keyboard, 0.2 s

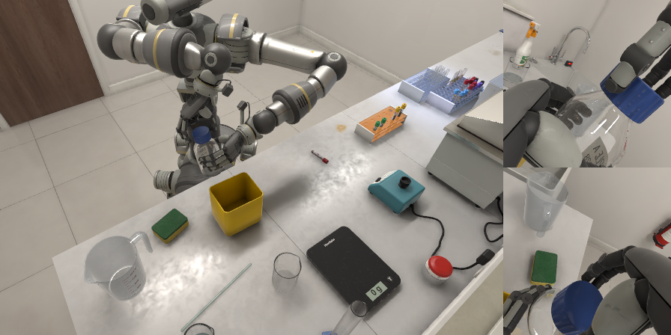R -128 573 651, 19 98 -7, -91 15 -37, 62, tips 12 2 104, 20 75 105, 5 77 105, -8 33 55, -18 33 50. L -124 637 647, -96 27 -3, -1 8 100, 57, tips 13 -6 104, 18 -75 105, 3 -76 105, -11 -77 102, -23 -81 90. Camera 857, 1 74 68, 100 -2 0

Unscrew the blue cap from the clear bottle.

R> a1 i3 e13 l1 x18 thumb 0 7 0 index 0 -8 0 middle 0 -7 0 L> s1 k1 q3 x15
